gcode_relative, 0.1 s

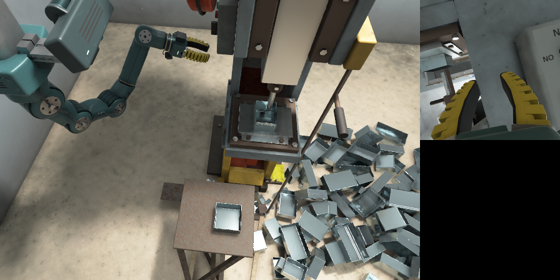R 464 339 420, 93 12 -34, -12 99 3, 38. Camera 557 -499 1109, -5 54 -84, 99 10 1

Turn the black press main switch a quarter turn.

G91 G1 X-8.9 Y21.1 Z0.1 A0.2 B-1.2 C0.5 S37.3
